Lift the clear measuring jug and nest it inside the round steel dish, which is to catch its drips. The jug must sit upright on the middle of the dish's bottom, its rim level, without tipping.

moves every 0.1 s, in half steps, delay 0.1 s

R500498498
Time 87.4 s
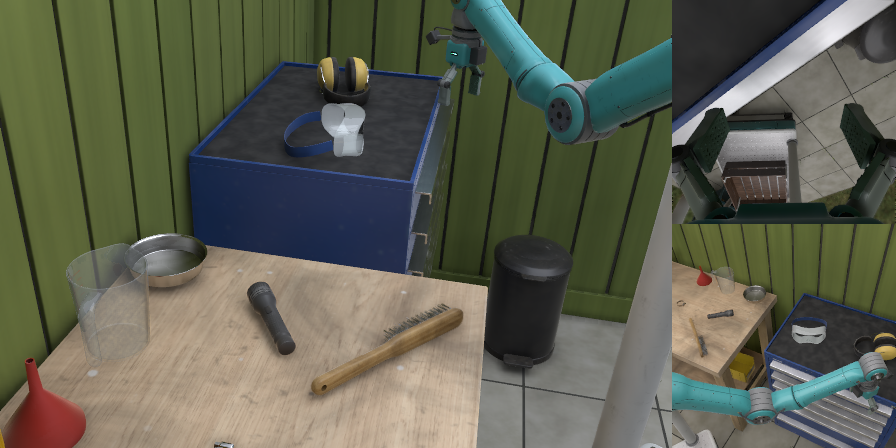C529 R573641637500600500572500570096

R502492498502500502500
R502486498506500503500
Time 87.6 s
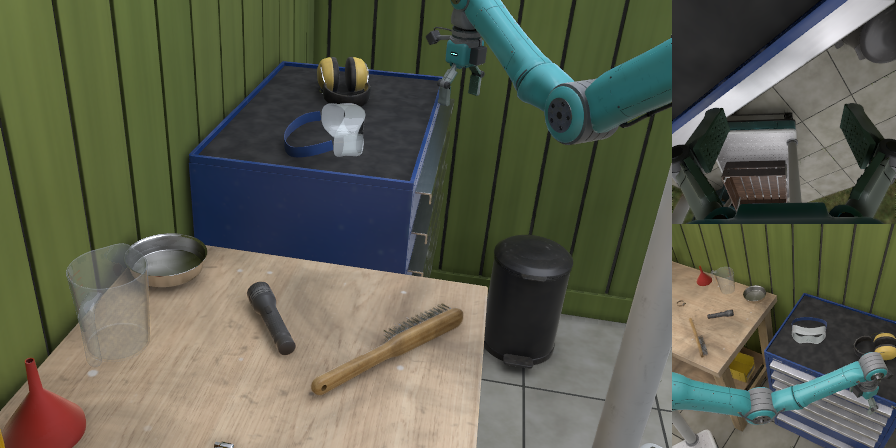C529 R573641637500600500572500570096

R500474498511502508500
R496458497516502513460
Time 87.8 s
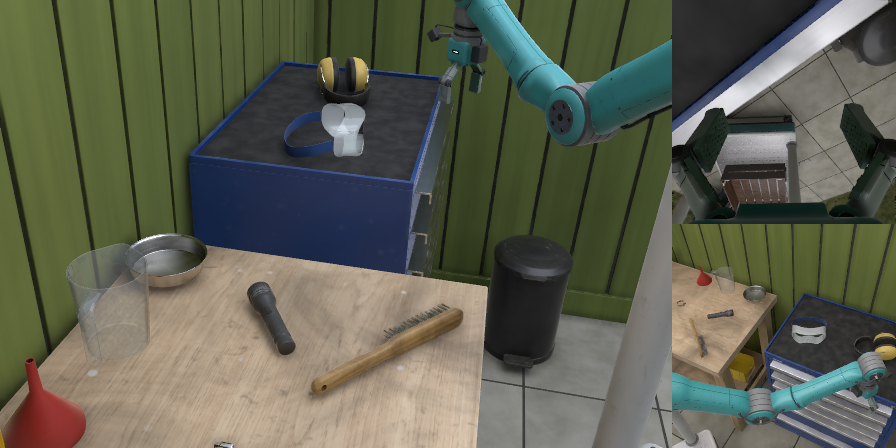C529 R573639637498600503572499569096

R483444495518504513460
R463436490516504513460
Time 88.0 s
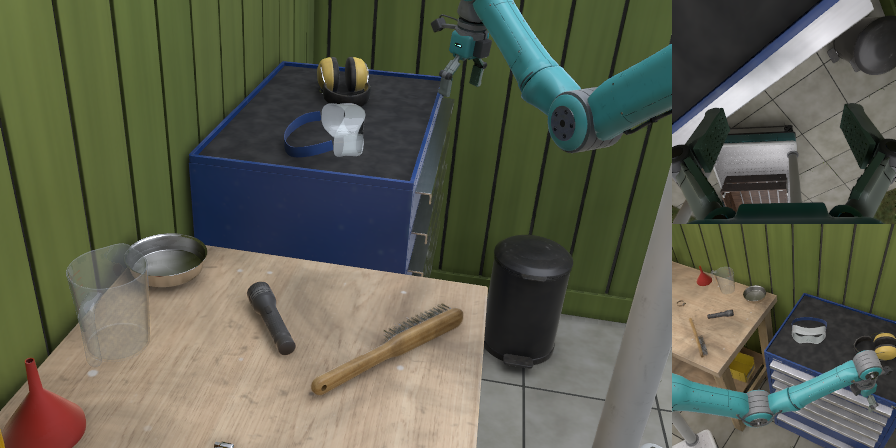C529 R572634637493599510573499568096

R442436482512504512500
R425438473510504512460
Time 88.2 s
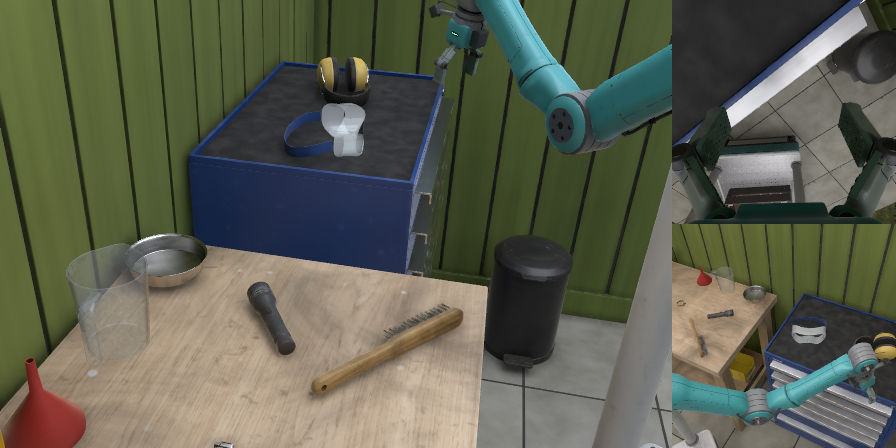C529 R567627636488598515574498567088

R417446462509504510460
R415458451507506509500
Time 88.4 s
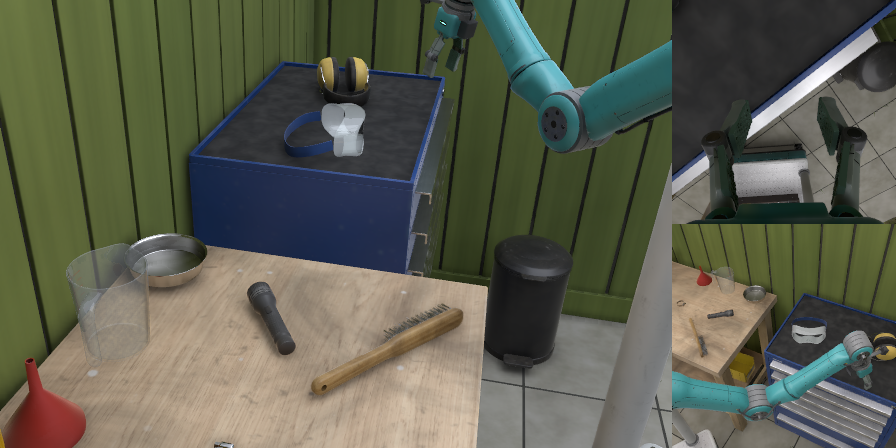C529 R558621632484597519575499566050

R418466442507506509500
R422470434507504507500
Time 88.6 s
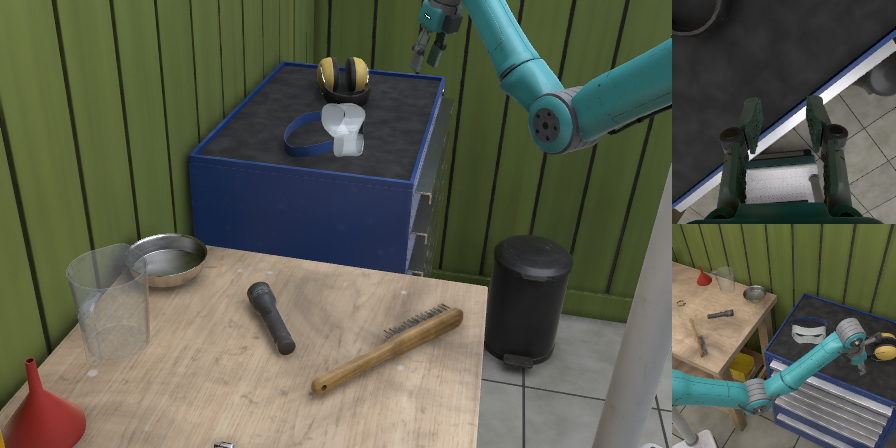C529 R548617626482596522577500564040

R427474427507504507500
R430480421507506509500
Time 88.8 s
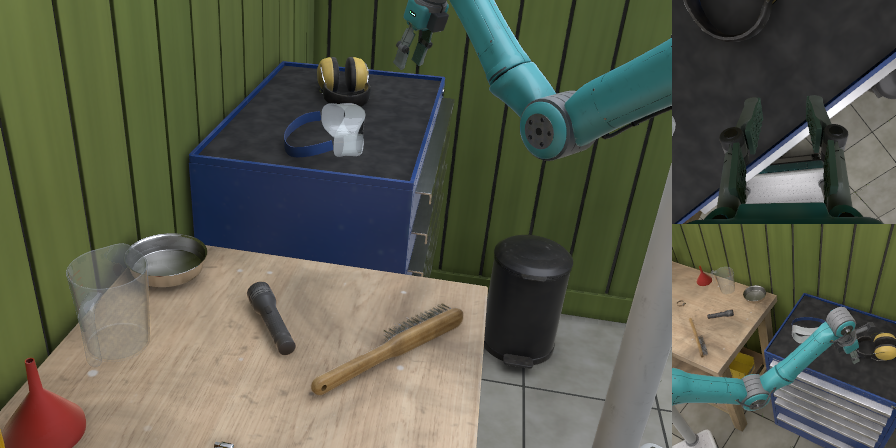C529 R540614619480595525578500563040

R432488420505506507500
R435492418503504507500
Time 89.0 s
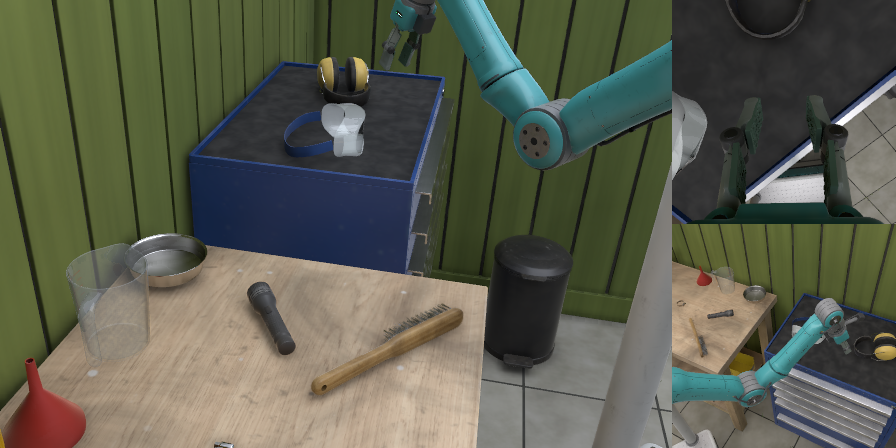C529 R532612610477593528579501561040

R437494414503504507500
R440498411503504505500
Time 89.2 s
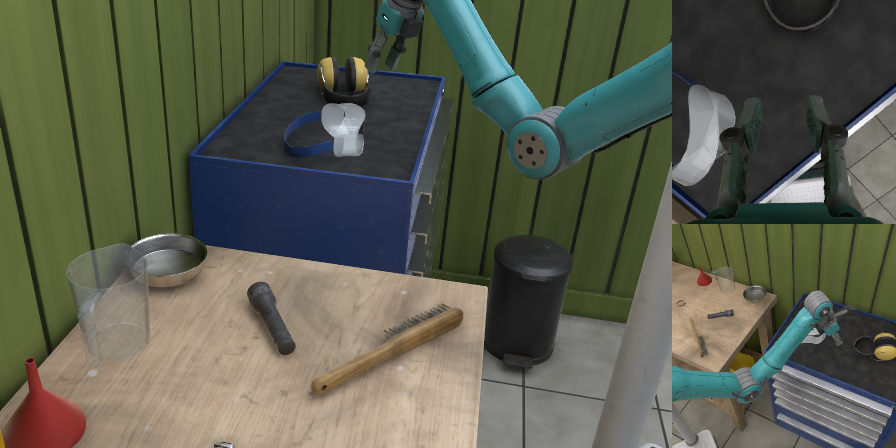C529 R525612601476592530580502559040

R442500411501504504500
R444502412501504504500
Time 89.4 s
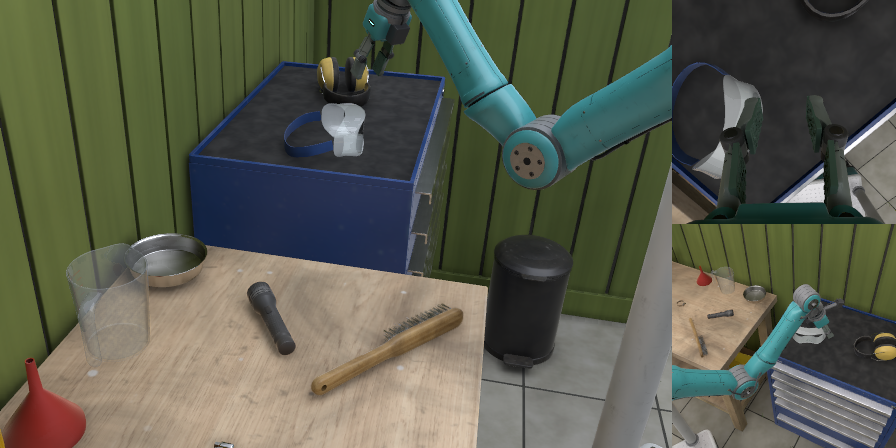C529 R518612590475592531581503558040

R444502410499504504500
R446502410
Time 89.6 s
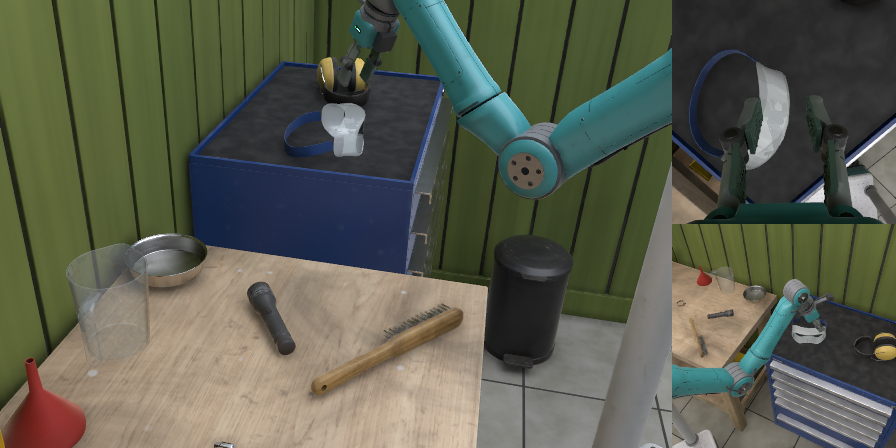C529 R512612580474591532582504557040

R448504408499502504500
R448504408499504504500
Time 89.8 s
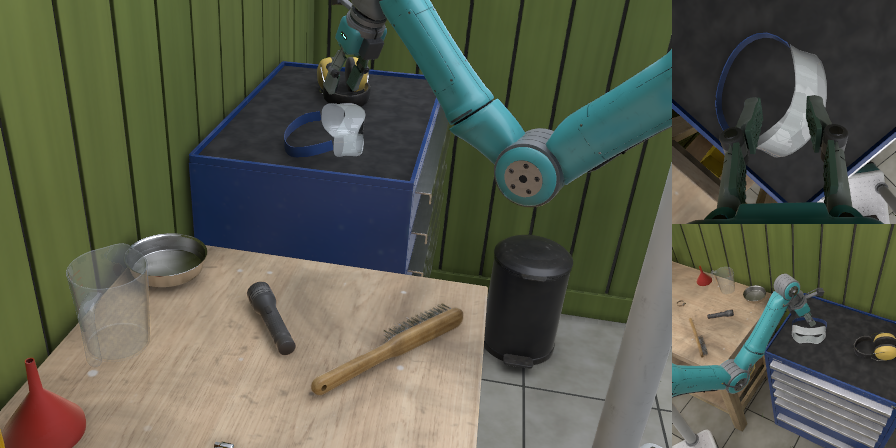C529 R505613570473591532583505556040

R448506408498504502500
R449506406498504502500
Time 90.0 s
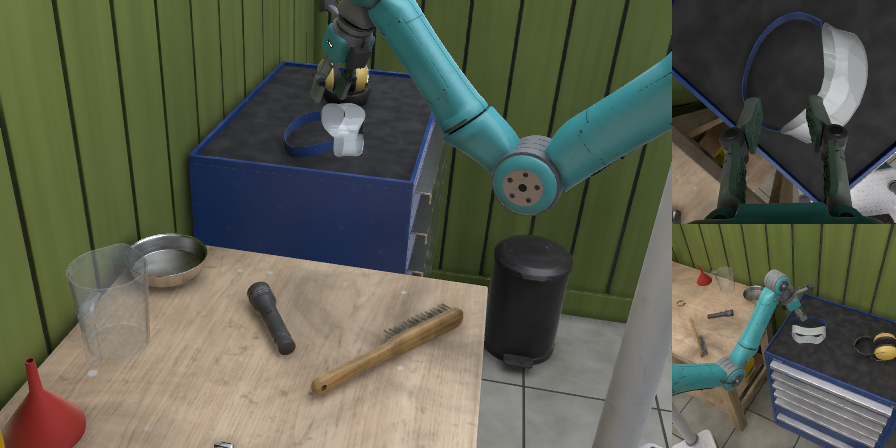C529 R500614560473591532584506554040

R451506407498504502500
R453504407496504501500
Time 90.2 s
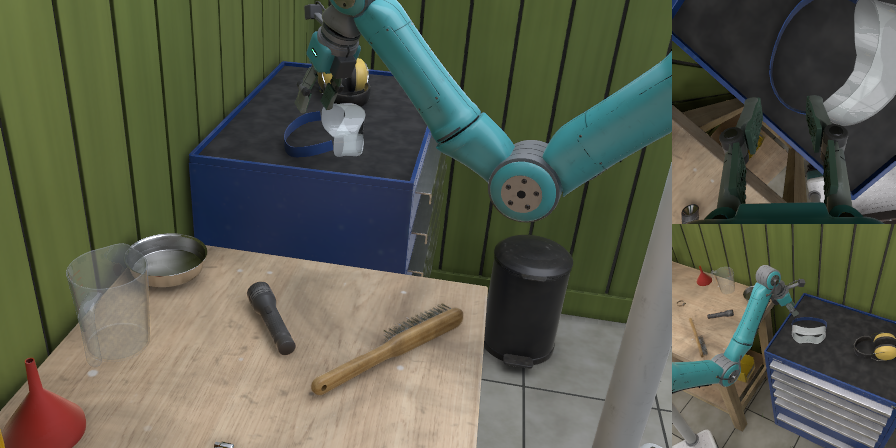C529 R494615549473591532585506553040

R453504405496504501500
R453506405496504501500
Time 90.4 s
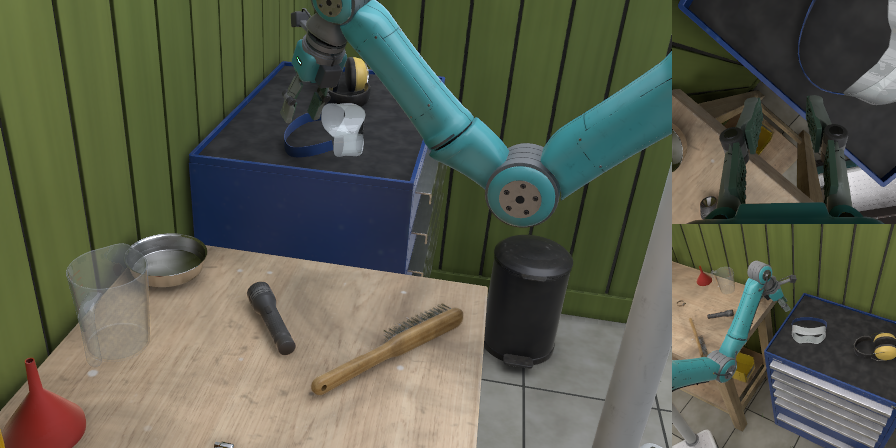C529 R488615539473591531586507551040

R455504405494504501500
R455504405494504501500
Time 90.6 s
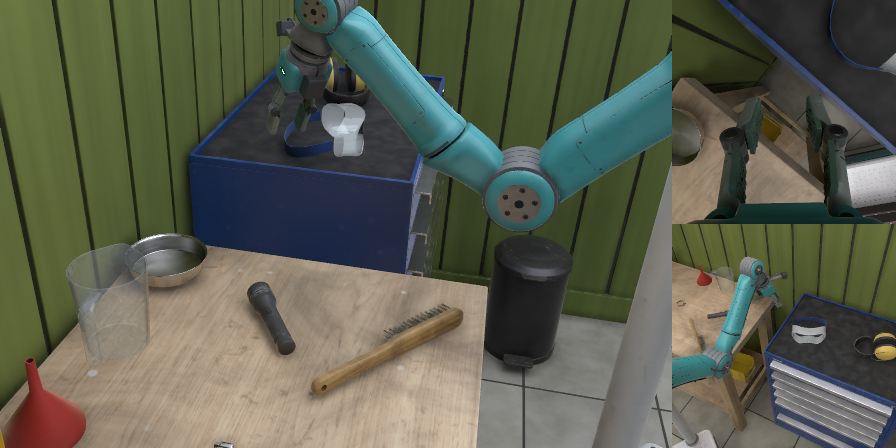C529 R483617528474592530587508549040

R457504404494504499500
R457504404494504499500
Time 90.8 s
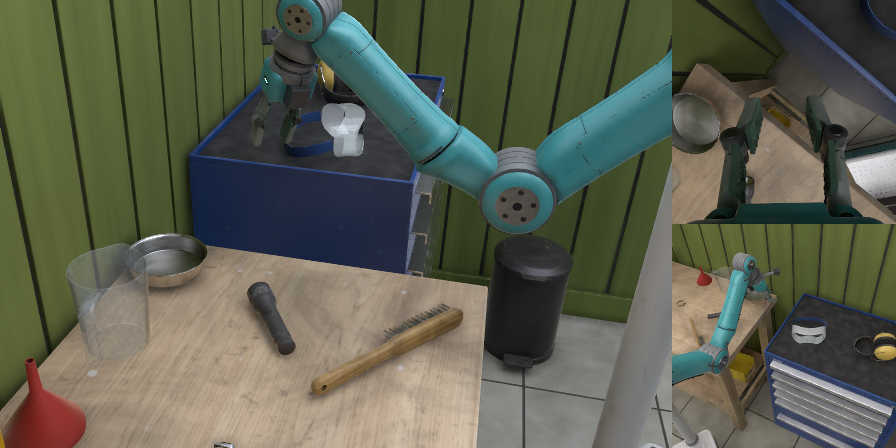C529 R478617517475592529587509548040

R459502404492504499500
R459502404492504497500
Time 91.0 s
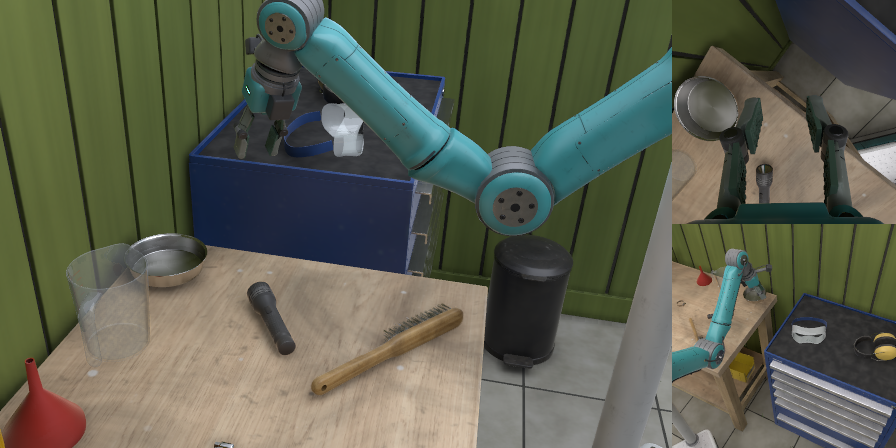C529 R473618506476593527588509546040

R460500402493506495500
R462502400491506494500
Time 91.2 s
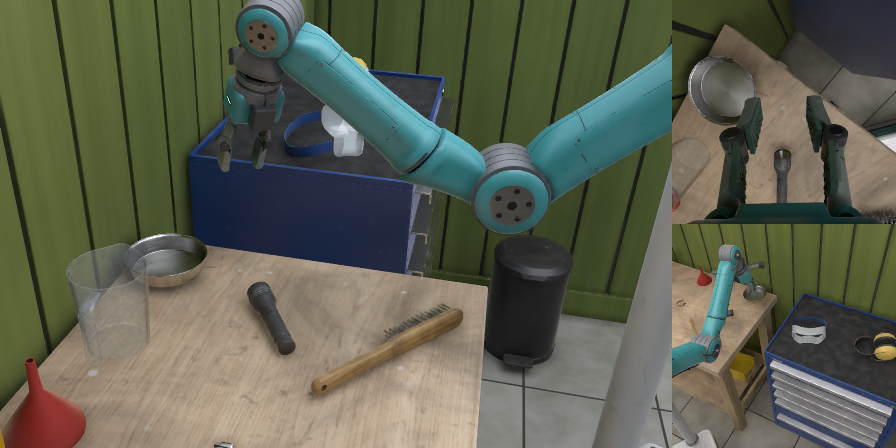C529 R468619495479594525590509544040

R464500403490504496500
R466500403492504497500
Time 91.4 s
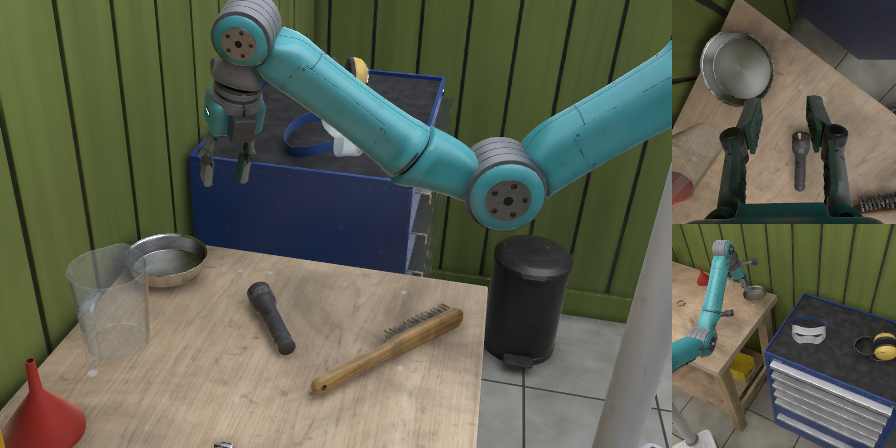C529 R464619484481596523591508541040

R466498401492506497500
R466498399491506494500
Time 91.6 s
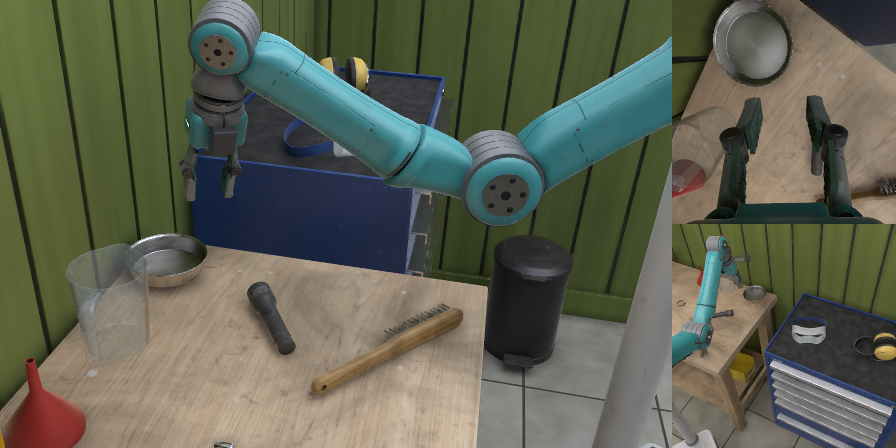C529 R460620473484596521592507539040

R468498399491506494500
R468498399490506496500
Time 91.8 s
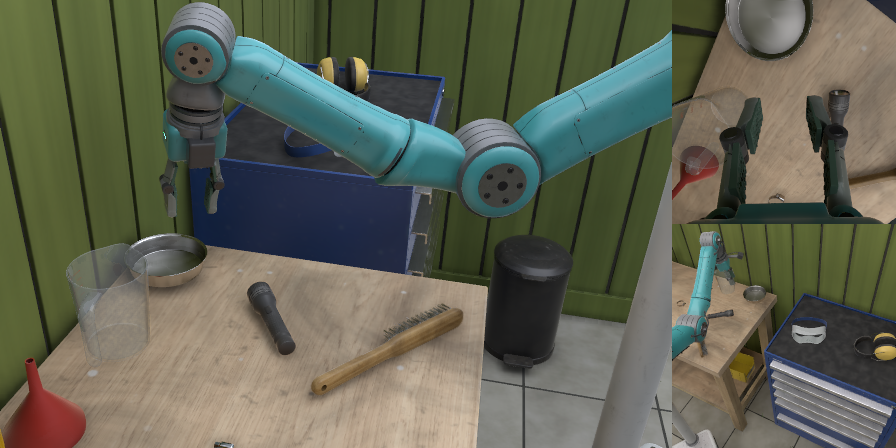C529 R456620461487597518593506537040

R469496406492506497500
R471496416492504497500
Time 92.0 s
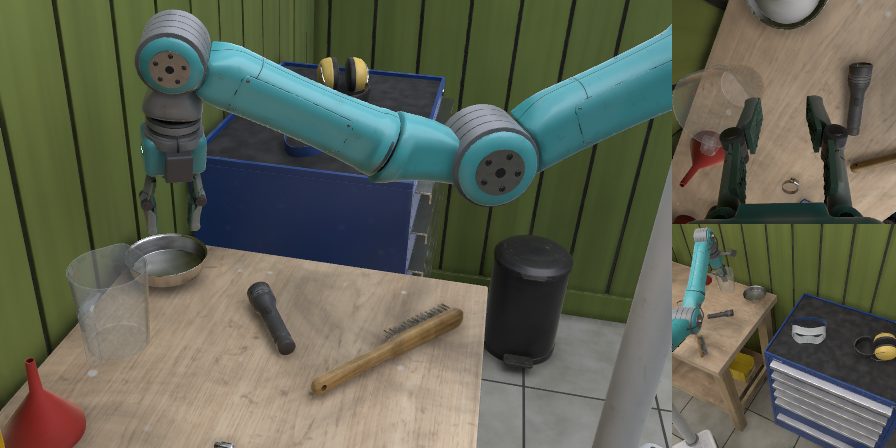C529 R452620450489598516594505534040

R481496434494504497500
R489496458496502499500
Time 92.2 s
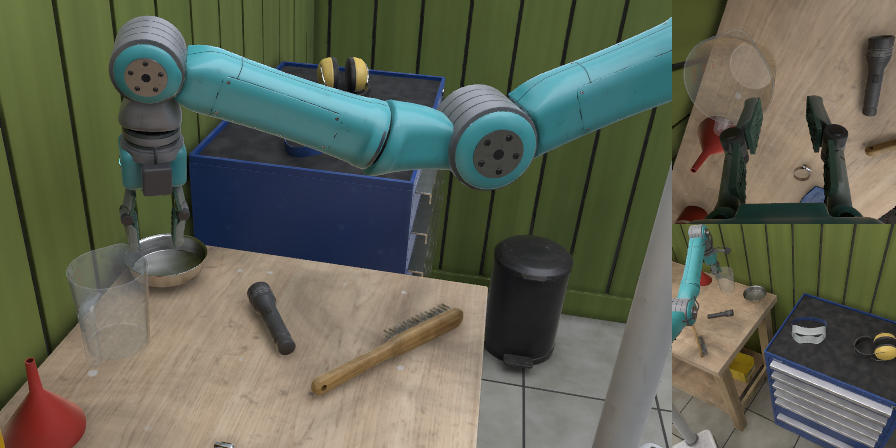C529 R449620441491599514595504532040

R495496479
R499496496498500500500
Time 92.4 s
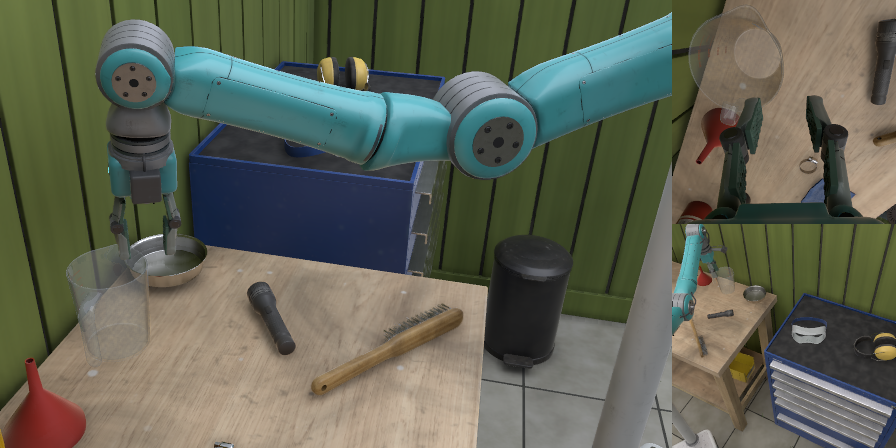C529 R448620437492599513595504532040

R502496500
hold
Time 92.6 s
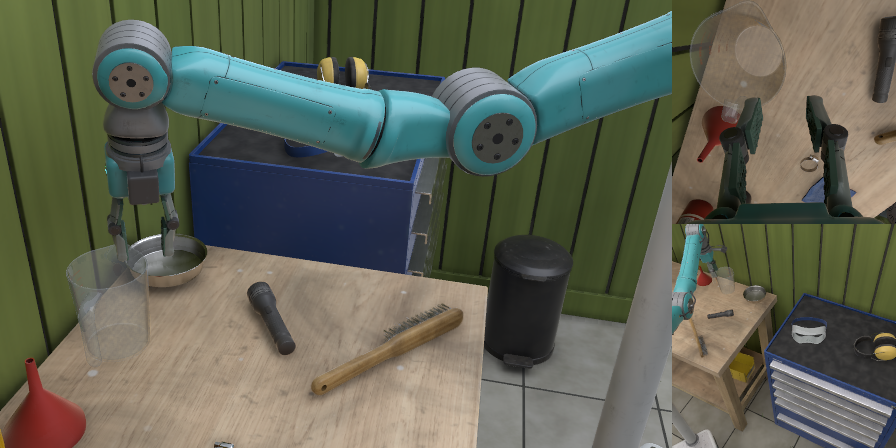C529 R447620437492599512595503532040

hold
R502496500
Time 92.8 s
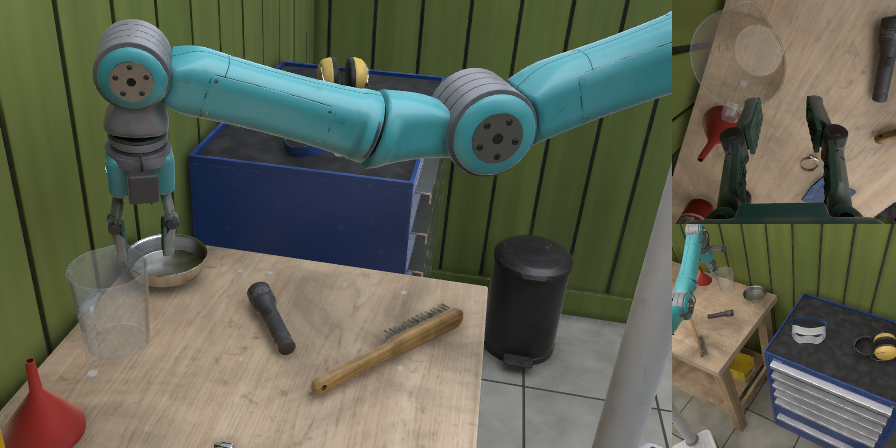C529 R448620437492599512595503532040

R502500502
R501508508500500502500
R497520518
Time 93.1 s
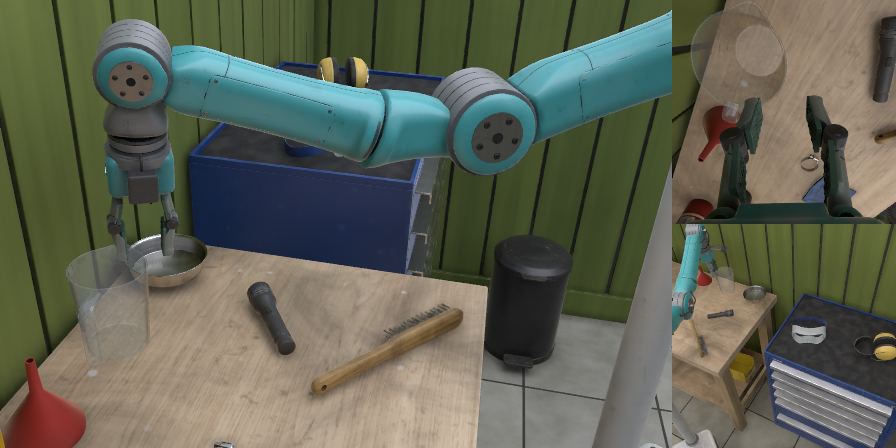C529 R447620437492599512595503532040

R493538529
R492550533
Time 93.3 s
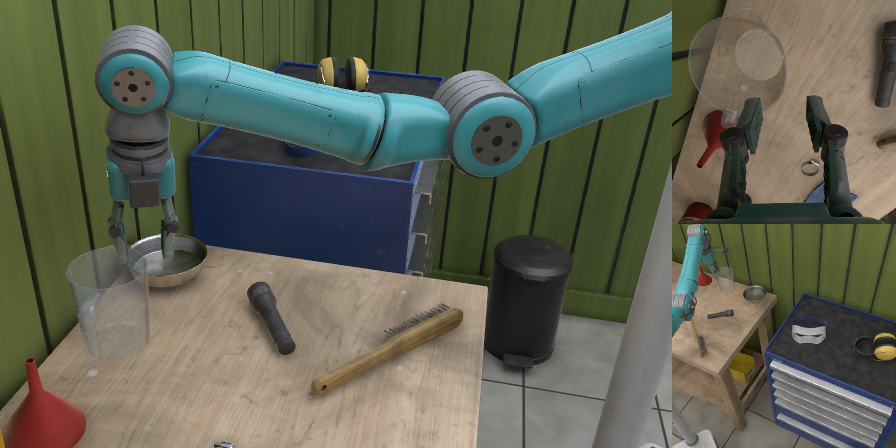C529 R447623439492599512595504531040

R496548526
R497540516
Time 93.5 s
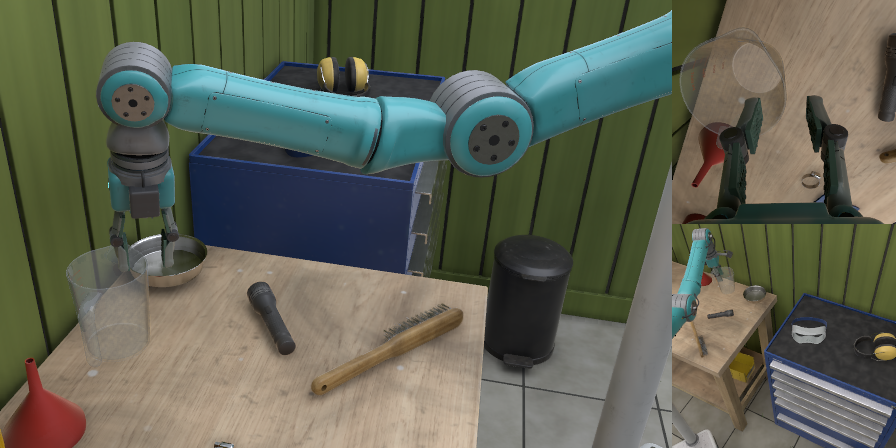C529 R446629443492599512595504531040

R498526510
R501514504
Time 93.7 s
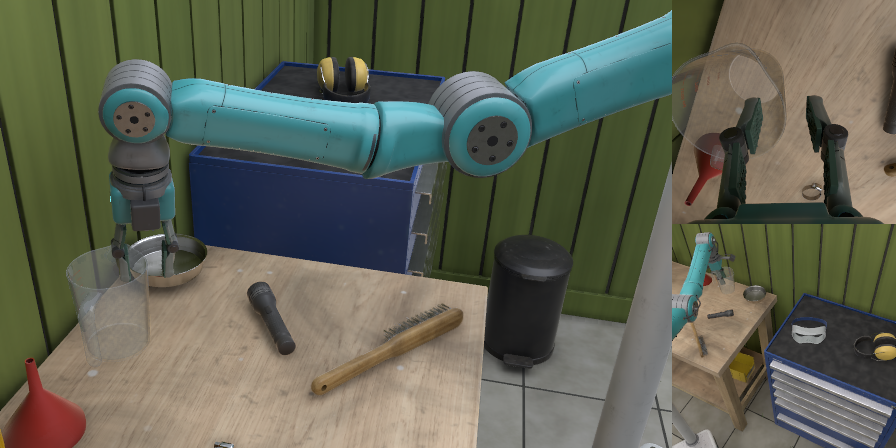C529 R445634445492599512595504532040

hold
hold
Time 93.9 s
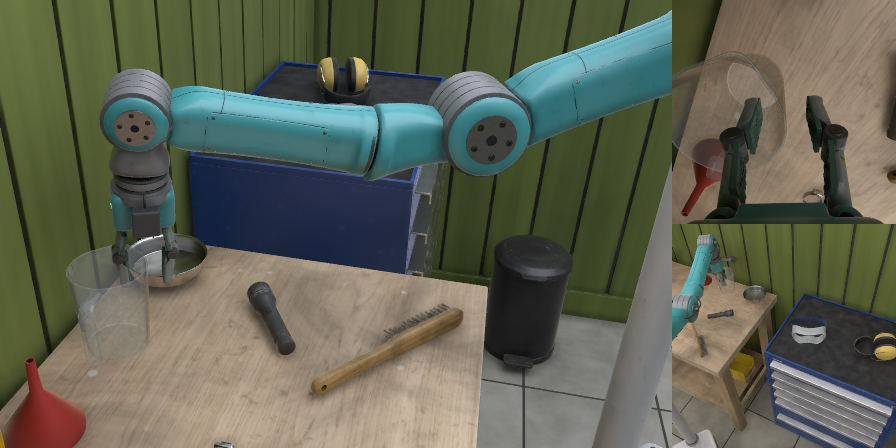C529 R445636445492599512595504531040

R502496500500500502460
hold
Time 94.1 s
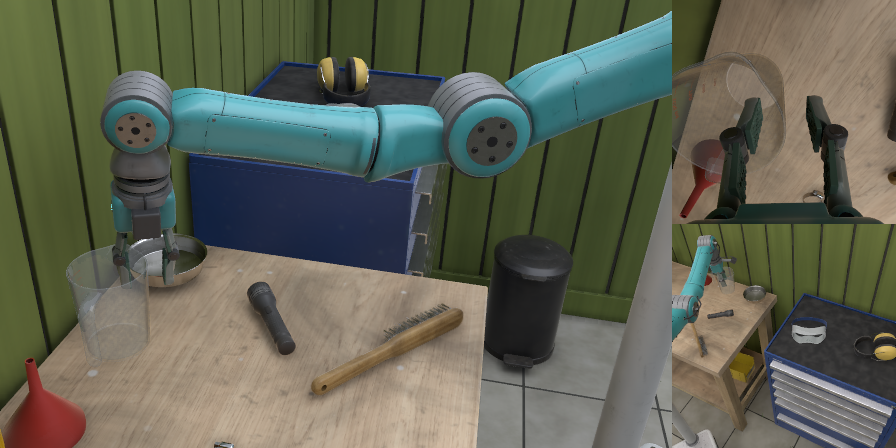C529 R445636445492599512595504531040

hold
hold
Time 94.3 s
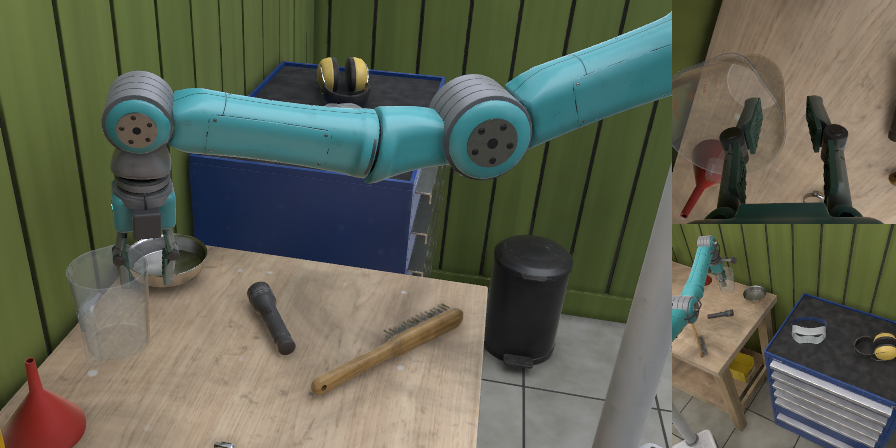C529 R445636445491599512595505531040

hold
hold
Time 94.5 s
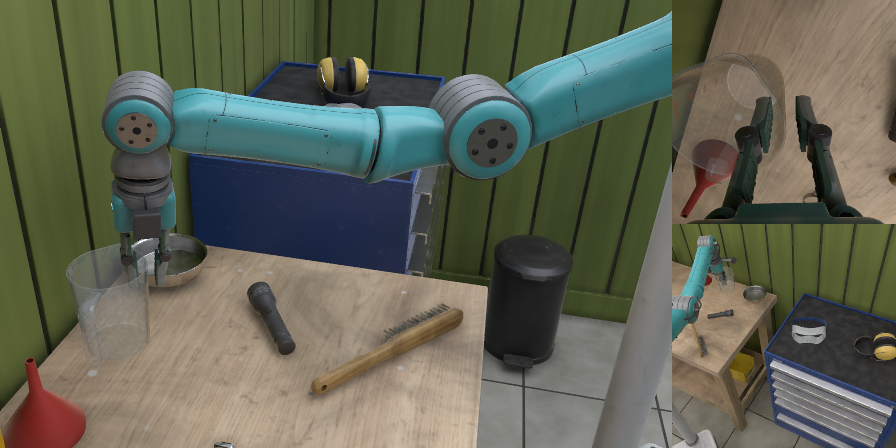C529 R445636445491599512595505531011

hold
hold
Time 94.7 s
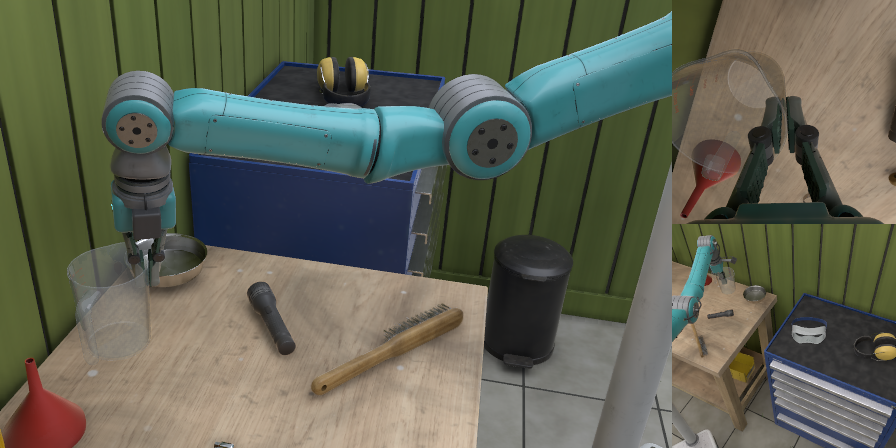C529 R445636445491599512595505531004

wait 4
R504494499
R506492499
hold
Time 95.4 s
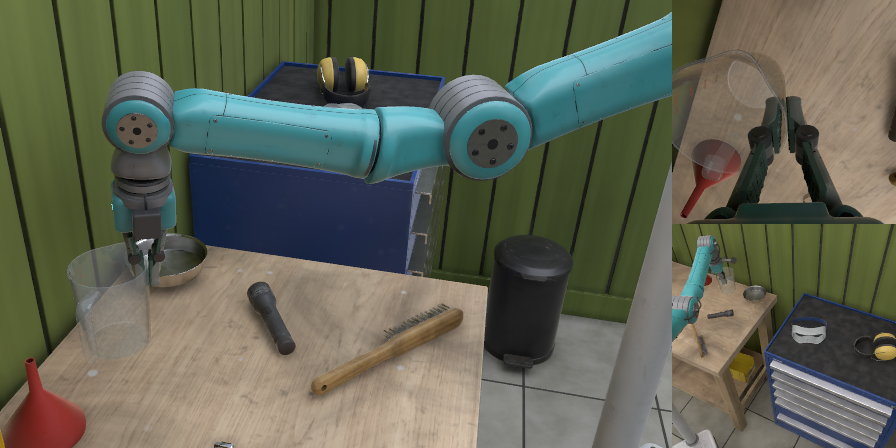C529 R445636445491599512595505531004

hold
hold
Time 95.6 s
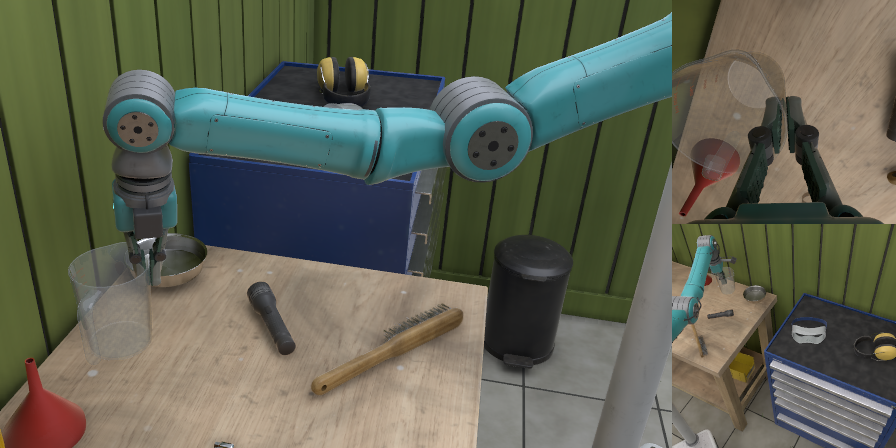C529 R445636445491599512595505531004

R503484505
R504470511
R508452528
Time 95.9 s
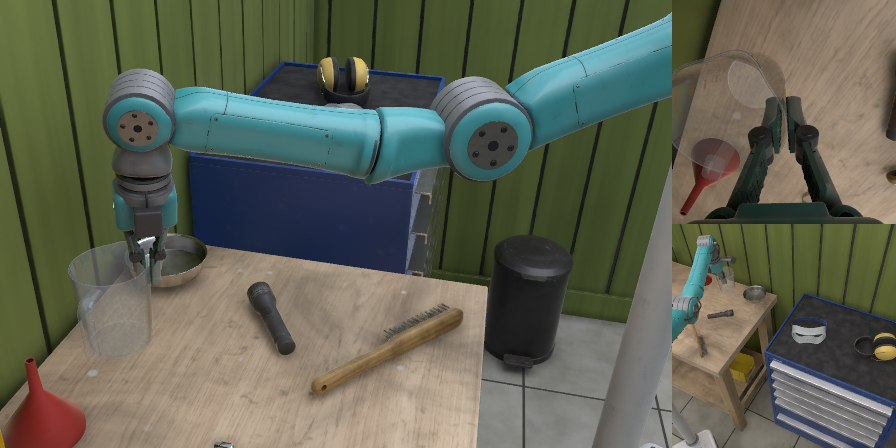C529 R445635446491599512595505531004

R512440547
R516446572
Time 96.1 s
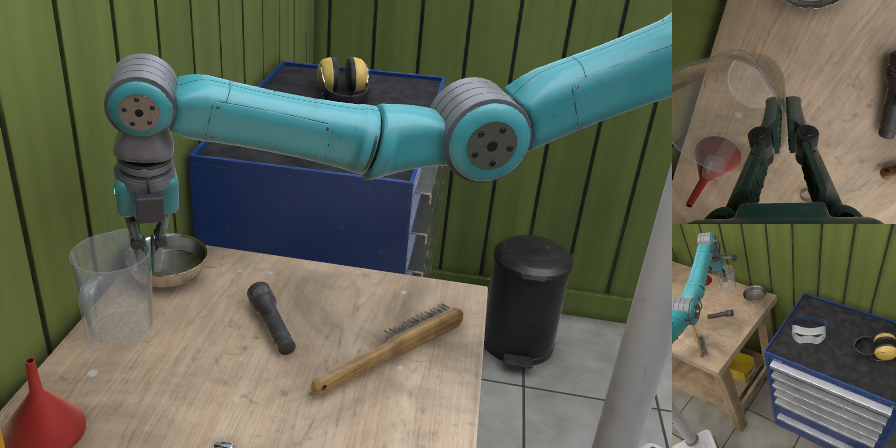C529 R446630448491599512595505531004

R519462592
R521482603
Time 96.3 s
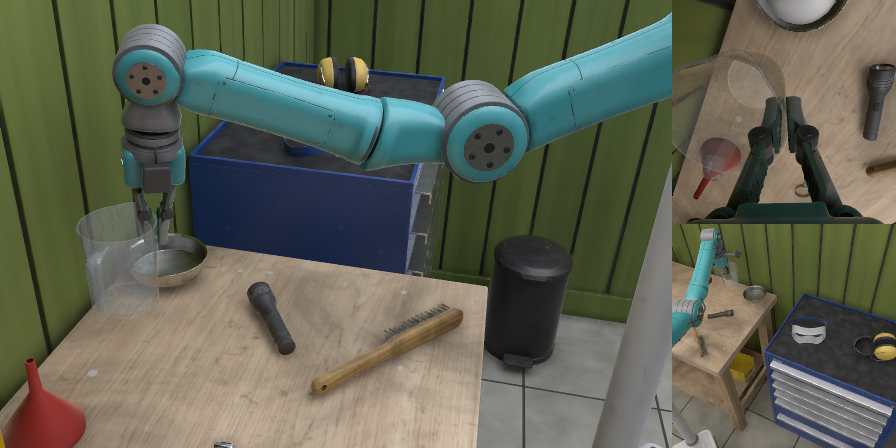C529 R447624456491599512595505532004

R521492603
R521502595
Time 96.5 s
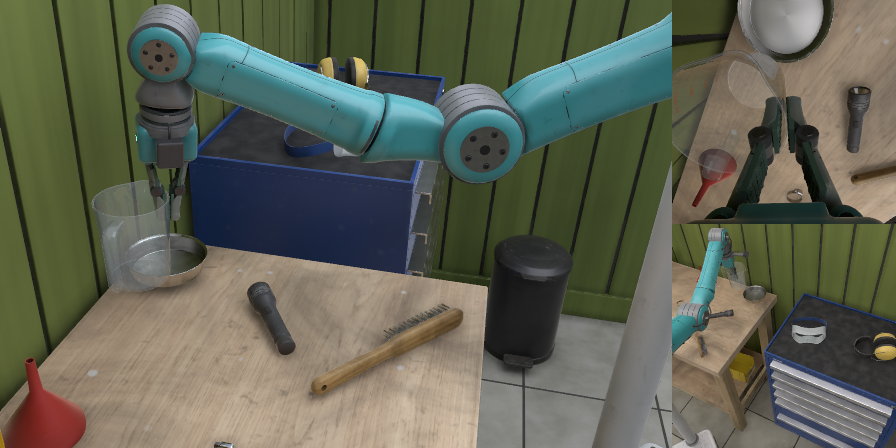C529 R449622468491599512595505532004

R517504582
R514506559
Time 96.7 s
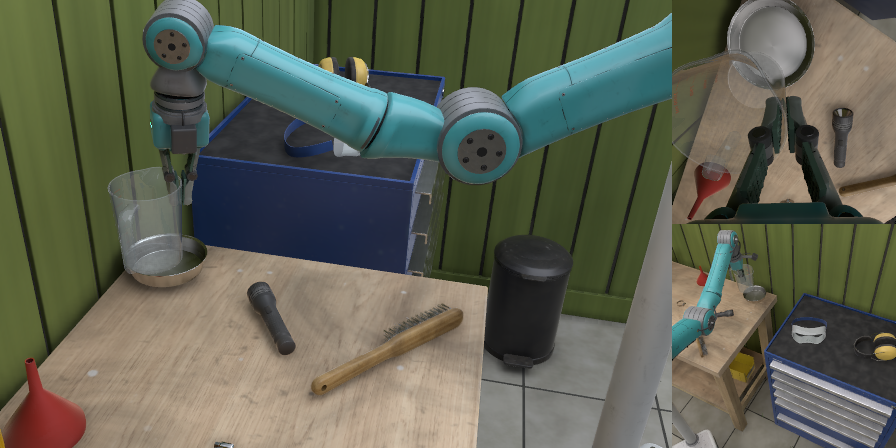C529 R451623478491599512595505532004

R510502536
R506498515
